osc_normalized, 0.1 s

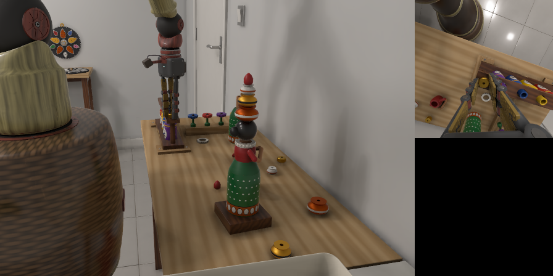R 358 425 134, 0 -1 -100, -38 93 -1, 26. Camera 238 -721 450, 19 92 -34, 98 -20 1

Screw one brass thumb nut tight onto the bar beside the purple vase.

[0.000, 0.000, 0.000, 0.000, 0.000, -0.258, 0.99]
